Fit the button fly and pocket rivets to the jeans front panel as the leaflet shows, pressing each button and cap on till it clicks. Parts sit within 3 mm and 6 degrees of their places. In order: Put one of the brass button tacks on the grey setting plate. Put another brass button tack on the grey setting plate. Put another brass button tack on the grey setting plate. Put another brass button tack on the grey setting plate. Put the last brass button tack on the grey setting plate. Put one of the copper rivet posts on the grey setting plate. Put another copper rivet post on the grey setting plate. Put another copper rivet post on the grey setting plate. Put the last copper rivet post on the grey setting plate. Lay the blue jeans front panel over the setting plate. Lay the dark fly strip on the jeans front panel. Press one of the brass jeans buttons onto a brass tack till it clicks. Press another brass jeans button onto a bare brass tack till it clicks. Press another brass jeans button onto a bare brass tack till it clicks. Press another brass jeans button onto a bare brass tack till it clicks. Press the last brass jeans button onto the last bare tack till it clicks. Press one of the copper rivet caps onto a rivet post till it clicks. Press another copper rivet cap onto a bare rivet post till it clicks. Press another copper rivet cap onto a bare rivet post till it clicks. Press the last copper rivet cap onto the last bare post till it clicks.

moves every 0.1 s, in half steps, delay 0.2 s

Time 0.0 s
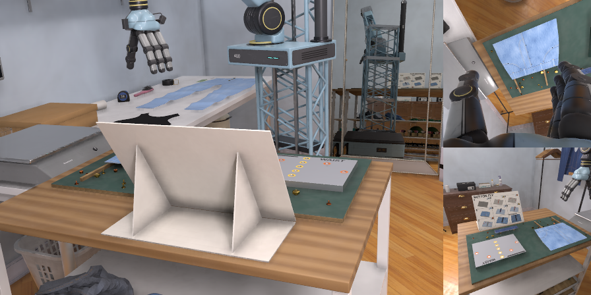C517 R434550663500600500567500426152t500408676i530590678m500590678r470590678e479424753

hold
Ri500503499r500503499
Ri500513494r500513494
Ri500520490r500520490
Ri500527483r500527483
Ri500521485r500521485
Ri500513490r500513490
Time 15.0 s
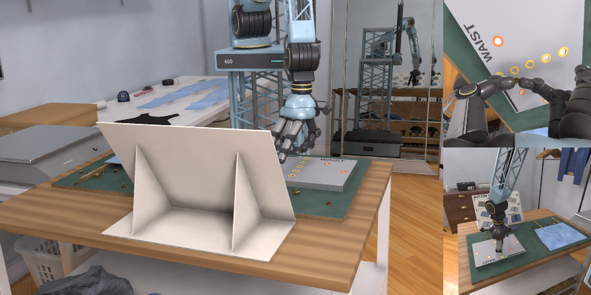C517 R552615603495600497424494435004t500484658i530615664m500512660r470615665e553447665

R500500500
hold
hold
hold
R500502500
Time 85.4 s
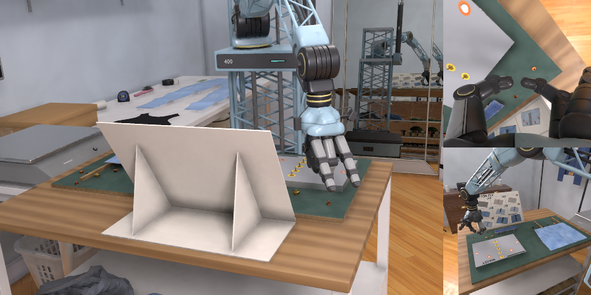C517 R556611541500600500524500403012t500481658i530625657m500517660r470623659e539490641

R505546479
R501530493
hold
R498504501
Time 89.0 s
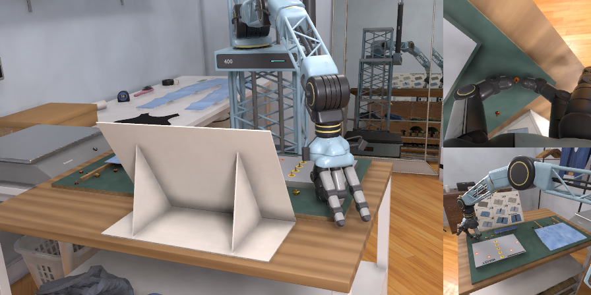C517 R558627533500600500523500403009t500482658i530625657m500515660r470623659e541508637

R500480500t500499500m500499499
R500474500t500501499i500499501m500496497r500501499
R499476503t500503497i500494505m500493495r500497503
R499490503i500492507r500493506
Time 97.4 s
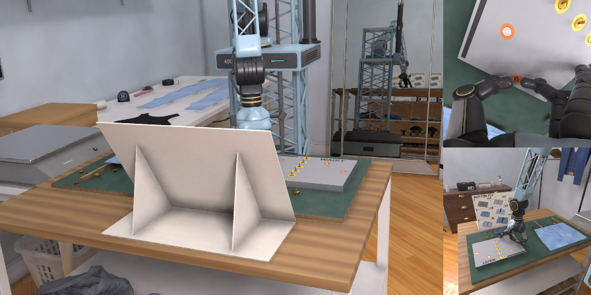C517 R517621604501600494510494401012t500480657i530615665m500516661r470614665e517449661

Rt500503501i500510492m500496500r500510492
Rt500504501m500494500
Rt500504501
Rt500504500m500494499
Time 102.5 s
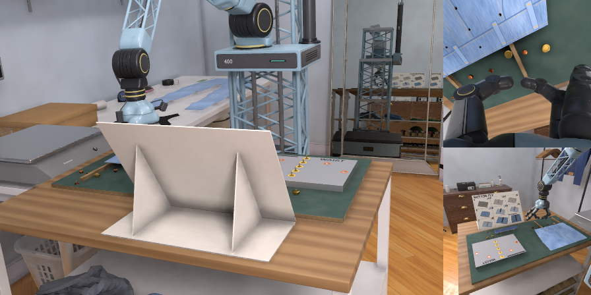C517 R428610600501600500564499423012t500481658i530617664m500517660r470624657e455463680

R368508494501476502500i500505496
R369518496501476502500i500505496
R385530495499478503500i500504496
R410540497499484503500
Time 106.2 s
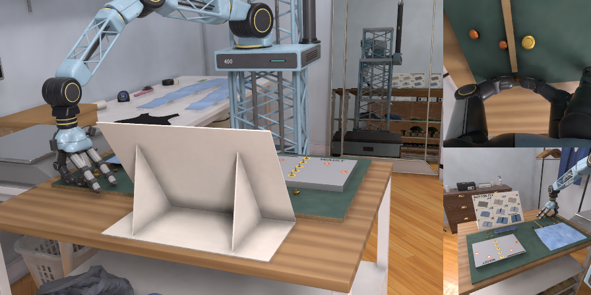C517 R383627599500600500583500444005t500484658i530625657m500513660r470624657e436495681

R501474502t500501498i500497502m500496497r500498502
R501478502t500503497i500493506m500493495r500493506
Ri500493506r500493506
Rt500505498i500492506r500492506
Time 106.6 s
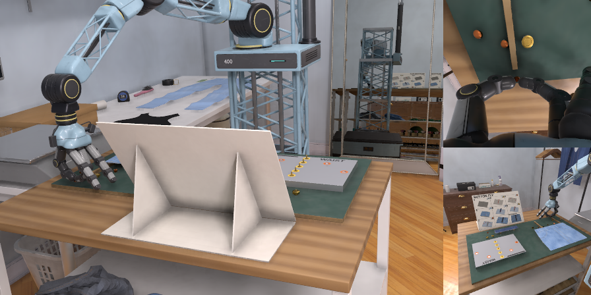C517 R383623599500600500583500444004t500484658i530623658m500512660r470623658e436492682

Ri500492506r500492506
Ri500492506r500492506
R509486500t500504498i500492505m500495498r500492505
R522466500t500503498i500492505m500496498r500492505
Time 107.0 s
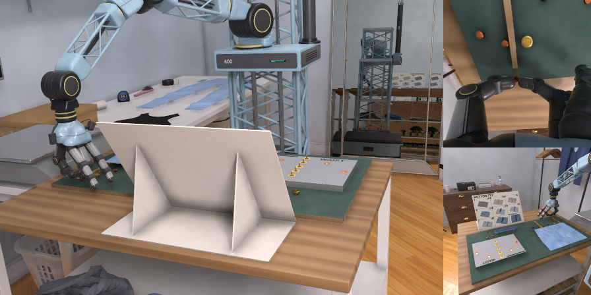C517 R383622599500600500583500444004t500484658i530613666m500512660r470613666e436492682

R549452499i500494504r500493504
R582454498499500498500t500502498i500497502m500497498r500497502
R611464496i500501499r500501499
R630474498499500498500i500504497m500497499r500504497
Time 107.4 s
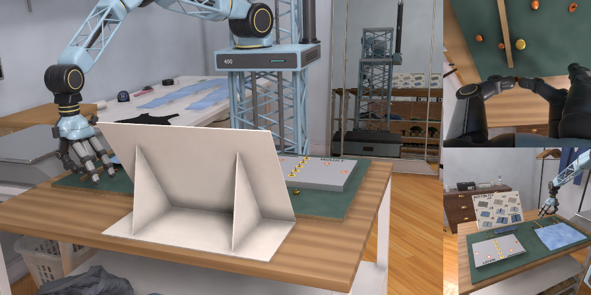C517 R390615599500600500583500444004t500484658i530605672m500512660r470604672e440480683

R637484498t500502499i500506496r500506496
R639492497501500497500i500506497m500498499r500506497
R639496497i500505497r500505497
R639498497500500496500i500503498r500503498
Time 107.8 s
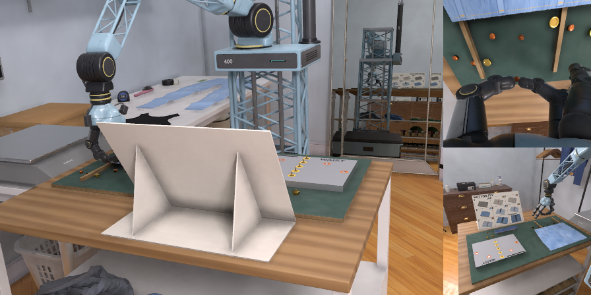C517 R417610598500600499583499444004t500485658i530609669m500512660r470609669e452465681

R640498496t500501499i500502498r500502498
R639500497
R640500496i500502499r500502499
R641500498499498498500
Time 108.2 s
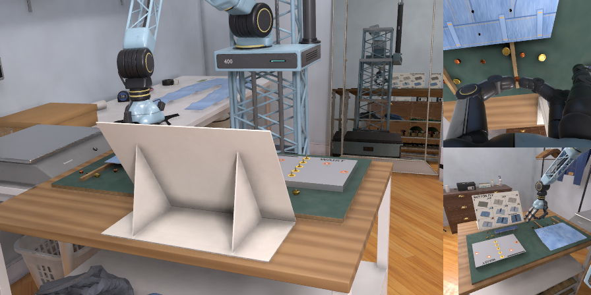C517 R446610598501600499583498444004t500485658i530613666m500512660r470613666e465456677

R639498497
R639498497499500498500i500501499
R639498497i500502498
R639500497500500496500
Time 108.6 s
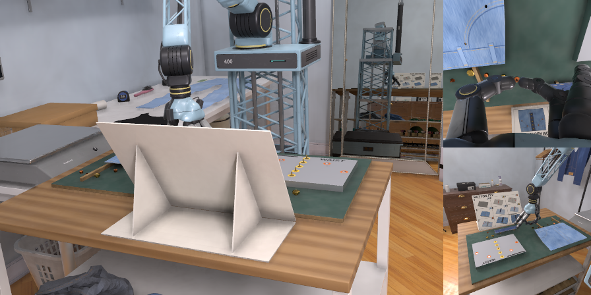C517 R475610598502600498583497445004t500485658i530615665m500512660r470615665e480450672

R639500497i500499500r500500499
R639500497
R641500498499500498500
R641498498
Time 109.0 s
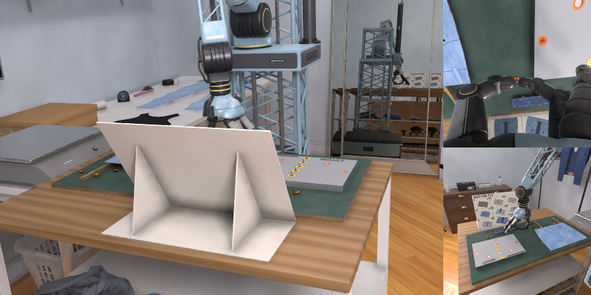C517 R504610597503600498583496444004t500485658i530615664m500512660r470614665e496448667

R639498497
R639500497499498498500
R639504497498498496500
R639510497
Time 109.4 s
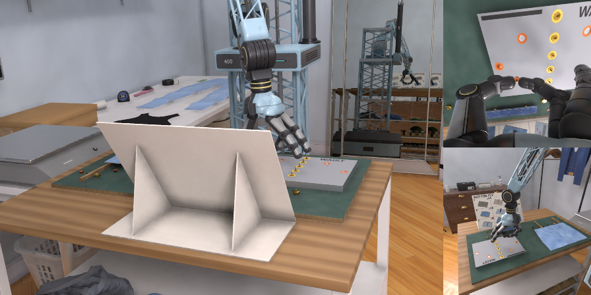C517 R533610597504600497583495444004t500485658i530615665m500512660r470615664e513447664

R628514498
R610520499499500498500
R579522499
R546522498
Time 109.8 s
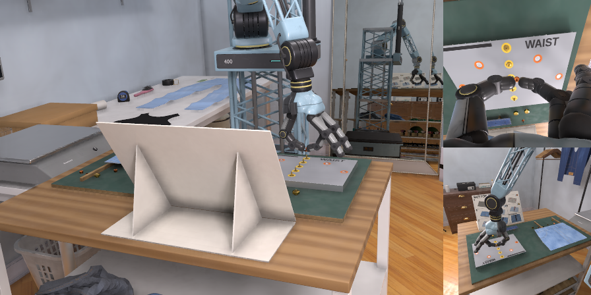C517 R560612596505600497583494445004t500485658i530615665m500512660r470615664e530450660

R522518500
R509512500
R500506500
hold
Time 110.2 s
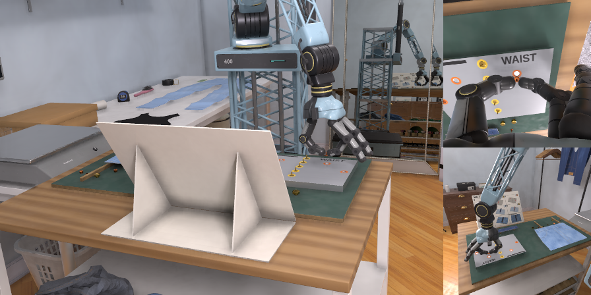C517 R569617596505600496583494445004t500485658i530615665m500512660r470615664e535453658

hold
R500498500
hold
hold
hold
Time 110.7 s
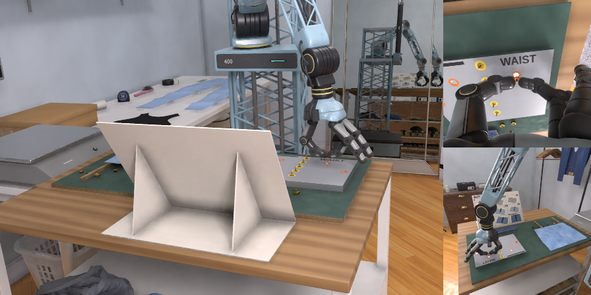C517 R570617596506600496583493445004t500485658i530615665m500512660r470615664e535453658

R500502500
R499506498
R499510498
R497512499
R497512499
R499510498
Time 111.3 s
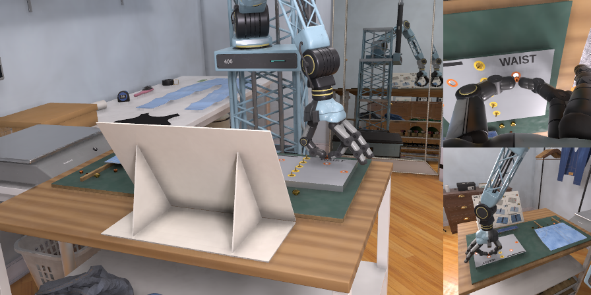C517 R569618596506600496583493445004t500485658i530615665m500512660r470615664e535454657

R500508500
R501508502
R498508501
R500506500
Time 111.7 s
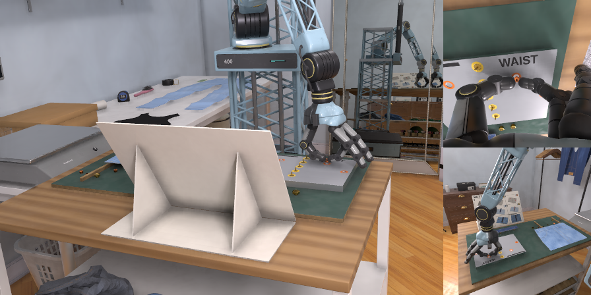C517 R569621596506600496583493445004t500485658i530615665m500512660r470615664e535456656

R500506500
R500506500
R500500500
R500498500
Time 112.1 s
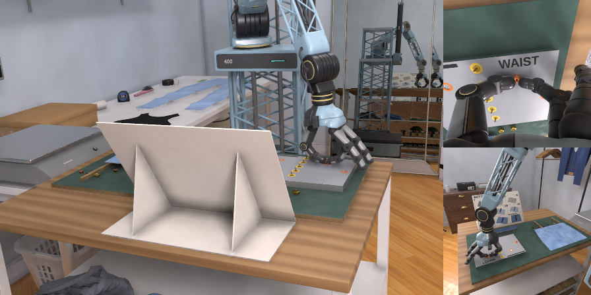C517 R569622596505600496583493445004t500485657i530615665m500513660r470615664e535456656

hold
hold
hold
hold
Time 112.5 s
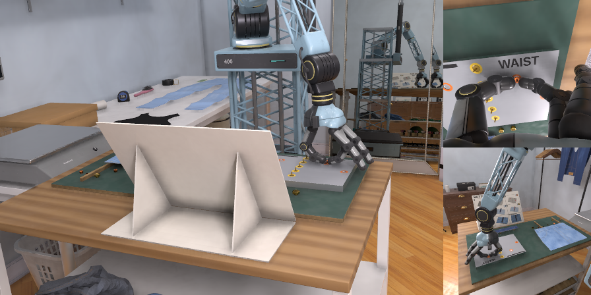C517 R569622596505600496583493445004t500485657i530615665m500513660r470615664e535456656

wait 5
Rm500498499
Rt500500499m500499500
Rt500499500m500501500
hold
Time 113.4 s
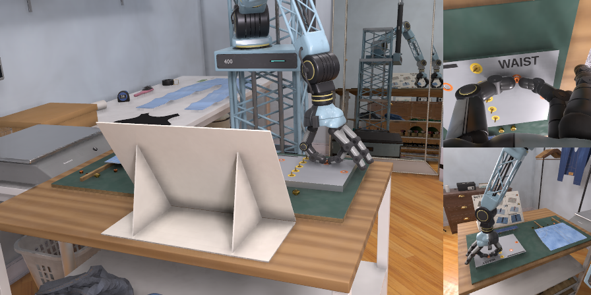C517 R569622596506600496583493445004t500484657i530615665m500513660r470615664e535456656

Rt500498500m500502500
Rt500497501i500505497m500504500r500505497
Ri500507495r500507495
Ri500506495r500506495
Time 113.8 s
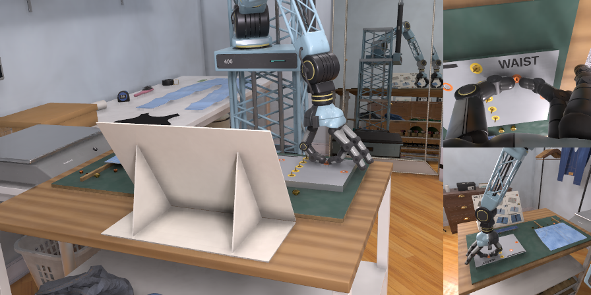C517 R569622596506600496583493445008t500483657i530616664m500515660r470616663e535456656

hold
hold
R500496500
R500490500
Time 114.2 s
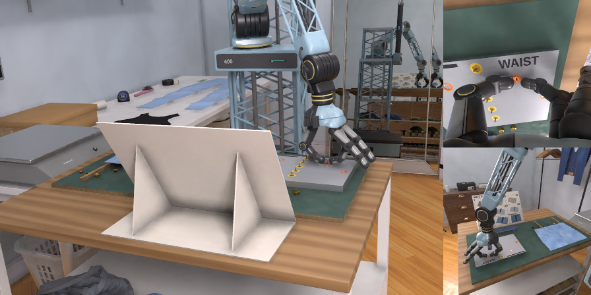C517 R569622596506600496583493445011t500482658i530622659m500517660r470622659e535456656

R498484501i500501500r500501500
R497478499i500502499r500502499
R493466490
R484458479501496502500
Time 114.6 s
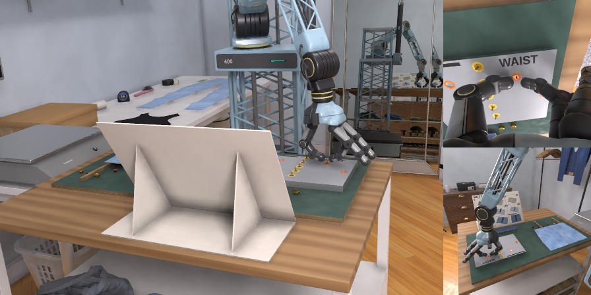C517 R569619596506600496583493445012t500481658i530624658m500517660r470624658e534454657

R466460452501488502500
R451470428503480501500i500500499
R434486408504476503500
R430494401502474504500i500502498
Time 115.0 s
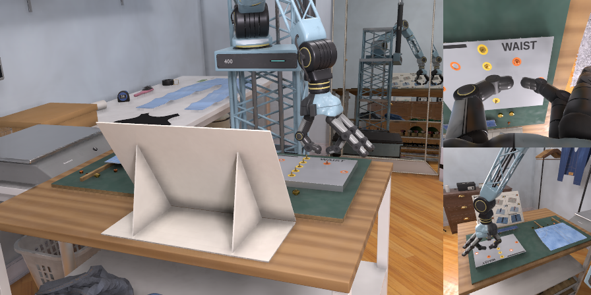C517 R563611586505600497587494452012t500481658i530624658m500517660r470624657e528454657

R429500399502474504500
R429500399499476503500
R427502400499476503500
R427502400499474503500
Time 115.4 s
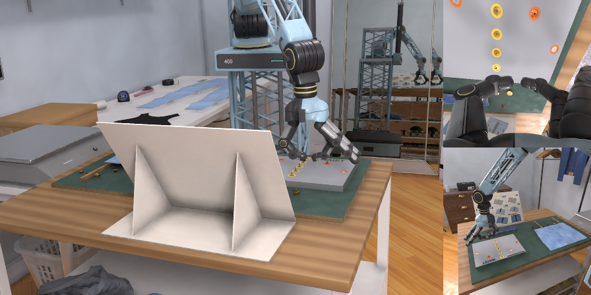C517 R549610566503600500595497469012t500481658i530623659m500517660r470624657e517466650

R428508402500474504500
R432518405498476505500
R448534426497480504500
R465548451498488501500
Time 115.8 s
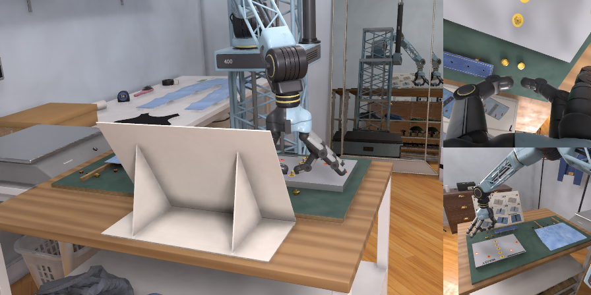C517 R534612545501600501599499487012t500481658i530623659m500517660r470624657e512485643

R483546475498494501500
R494536489
R501518497
hold
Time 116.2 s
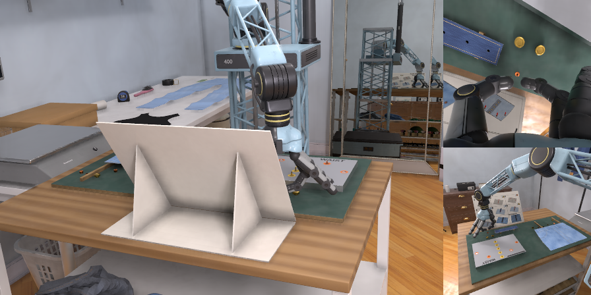C517 R529621538500600501600500493012t500481658i530623659m500517660r470624657e511498639

hold
hold
hold
hold
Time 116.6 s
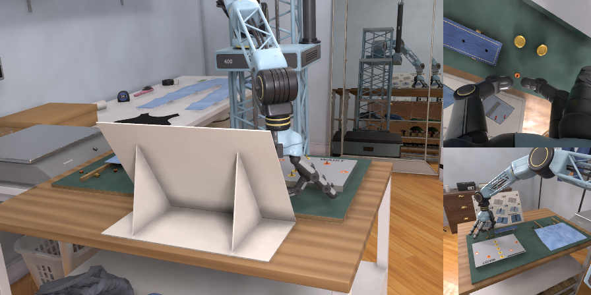C517 R529622538500600500600500493012t500481658i530623659m500517660r470624657e511498639

R500502500
R502506499
R501510497
R501510497
R500510500
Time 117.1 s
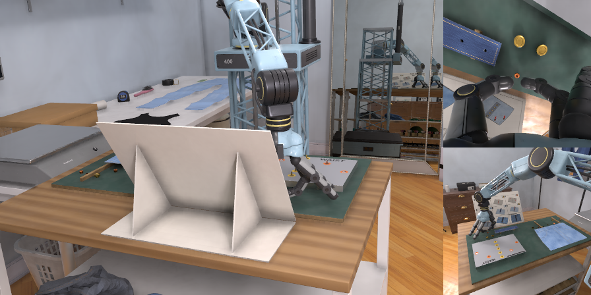C517 R529623538500600500600500493012t500481658i530623659m500517660r470624657e512499639

R501512502
R501512502
R500510500
R500508500
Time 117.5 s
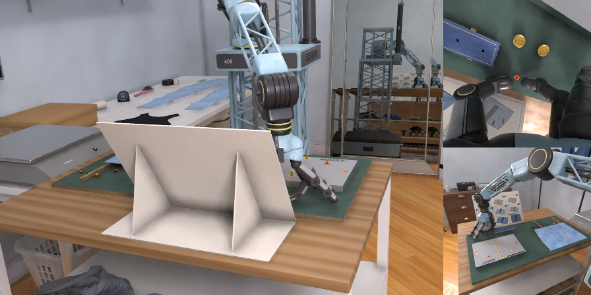C517 R529625538500600500600500493012t500481658i530623659m500517660r470624657e512501639

R500508500
R500508500
R498508501
R500500500
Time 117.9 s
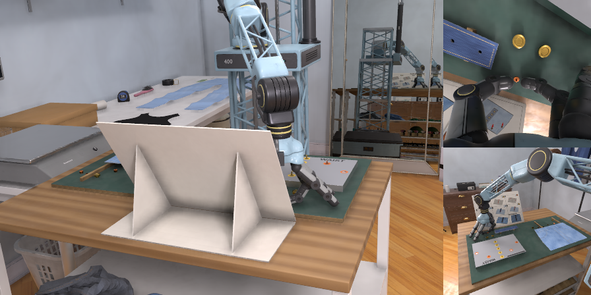C517 R529627538500600500600500493012t500481658i530623659m500517660r470624657e512502638

hold
hold
hold
R498500501m500499500
hold
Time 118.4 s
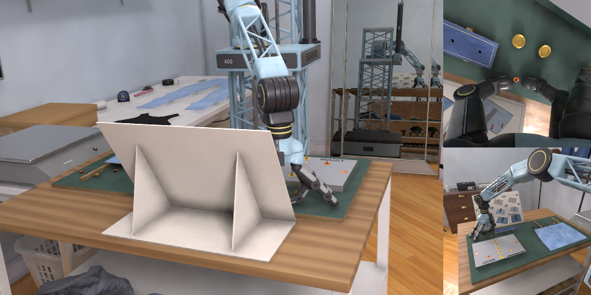C517 R529627538500600500600500493012t500481658i530623659m500517660r470624657e512502638

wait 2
Rt500503500i500502498m500497500
Rt500505500m500495500
R500498500m500495500
R500490500t500504500m500495500
R500482500t500500499m500499499
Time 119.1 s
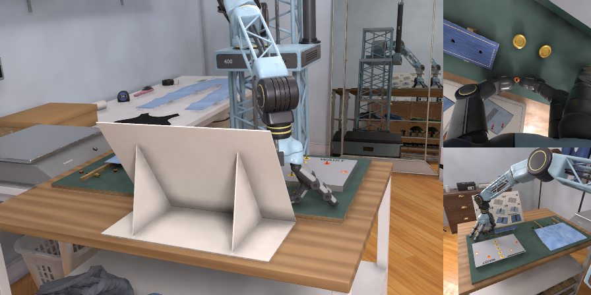C517 R529626538500600500600500493004t500485658i530622659m500513660r470624657e512502638

R500474500t500501498i500501499m500496497r500498502
R501478502t500503497i500496503m500493495r500493506
R500486500i500492506
Rt500504498i500492506r500492506
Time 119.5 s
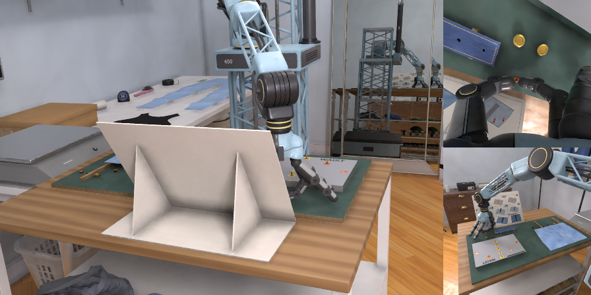C517 R529622538500600500600500493004t500484658i530620661m500512660r470622659e512499639

Ri500495503m500493497r500492506
Ri500499501r500492506
R500490504i500501499m500495497r500492505
R501468511t500503499i500504498m500496498r500493504
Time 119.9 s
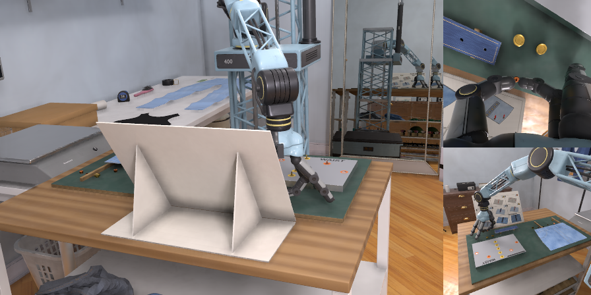C517 R529622538500600500600500493004t500484658i530606672m500512660r470612667e512499639

R504448529t500502499i500505497r500497502
R507446560i500506496m500497499r500497501
R509458586499500498500i500505497r500500499
R510476605i500505496m500498499r500503498
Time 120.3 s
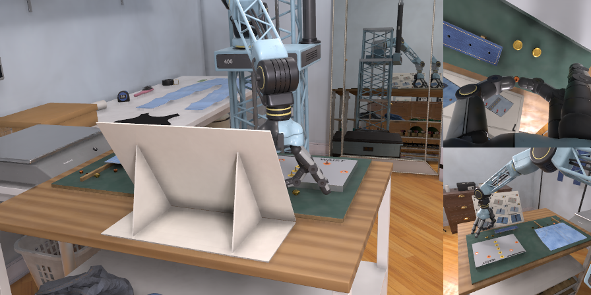C517 R530614544500600500600500493004t500484658i530611669m500512660r470606671e510486643

R514490617500500496500i500504497r500506497
R515500623i500505496r500506497
R514500626503502496500t500501499i500505496r500504497
R515500628503502496500i500504497r500503498
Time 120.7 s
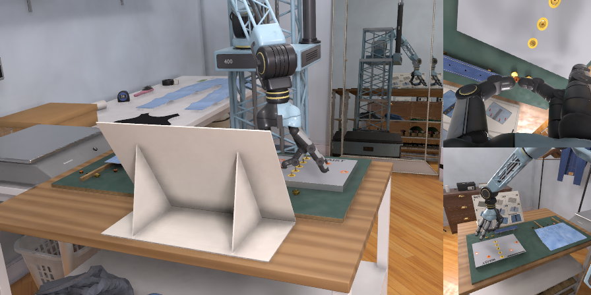C517 R533611567502600498600498493004t500484658i530614666m500512660r470610668e506465652

R515500628503500496500r500503498
R514504626503500496500i500504497
R515508619503500496500r500501499
R513520602503500496500
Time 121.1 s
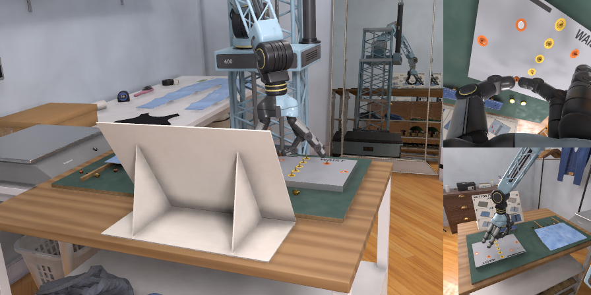C517 R536611593504600498600496492004t500484658i530618663m500512660r470614666e506451662

R509528577i500501499
R505532545
R503524519
R501516506
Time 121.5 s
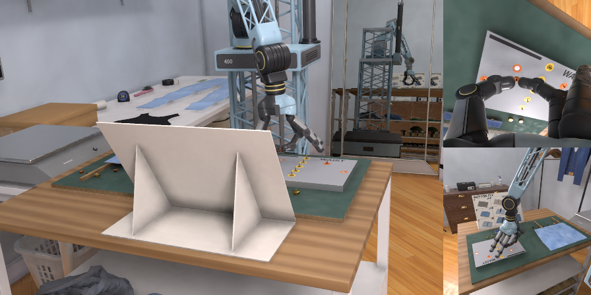C517 R538616610505600499600495492004t500484658i530617663m500512660r470614665e508447664

R498508501
R500504500
hold
hold
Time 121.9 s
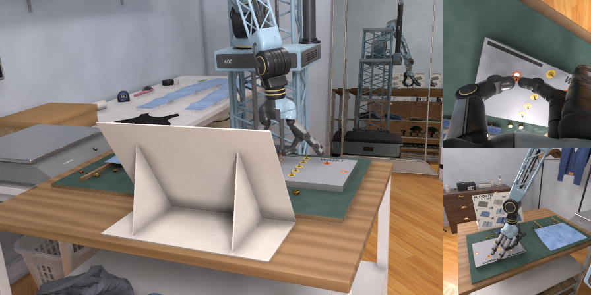C517 R538618611505600499600495492004t500484658i530616664m500512660r470615665e509448663

R500500500499500498500
hold
hold
hold
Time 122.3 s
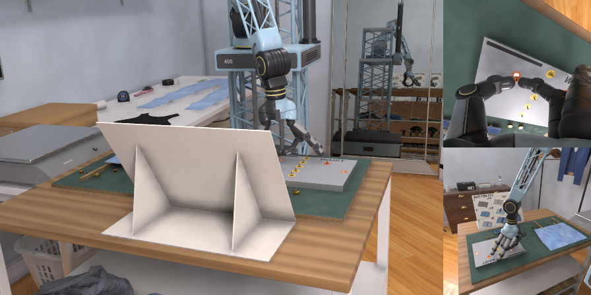C517 R538618611506600499599494492004t500484658i530616664m500512660r470615665e508448663

hold
R500504500
R502508499
R502512499
R500510500
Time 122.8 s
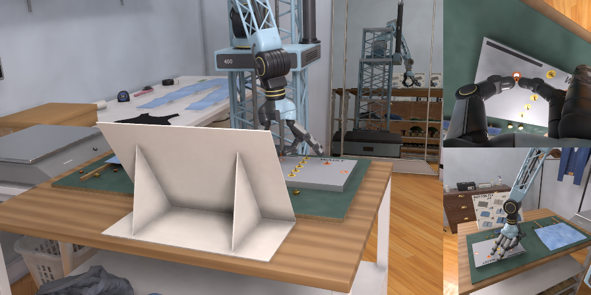C517 R538619611506600499599494492004t500484658i530616664m500512660r470615665e508449663

R500508500
R500506500
R500506500
R500506500
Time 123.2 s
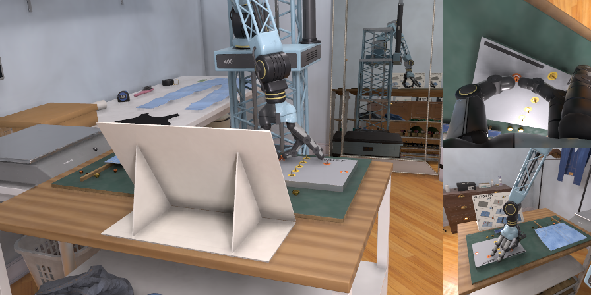C517 R538621611506600499599494492004t500484658i530616664m500512660r470615665e508450662

R500506500
R500508500
R500498500
hold
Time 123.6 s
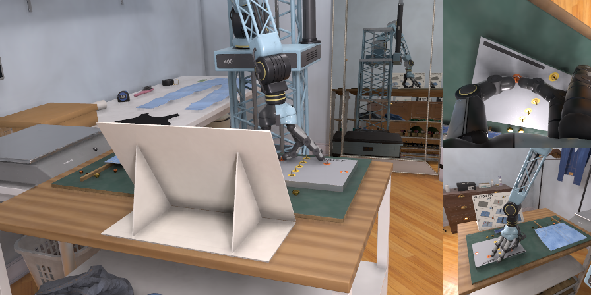C517 R538622610506600499599494492004t500485657i530616664m500512660r470615665e509451661

hold
hold
R500500500
hold
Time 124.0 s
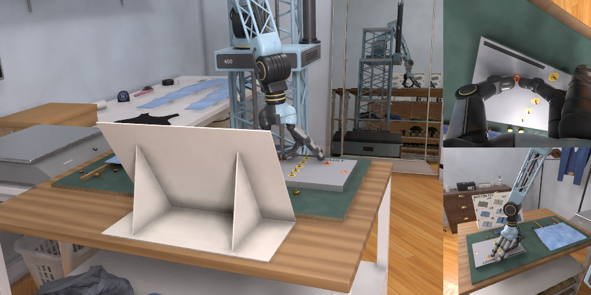C517 R538622610506600499599494492004t500484658i530616664m500512660r470615665e508451661

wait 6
Ri500502499m500499499
Rt500500499i500501500m500499500
Rt500499500m500501500
hold
Rt500498500m500502500
Rt500497501i500505496m500504500r500505496
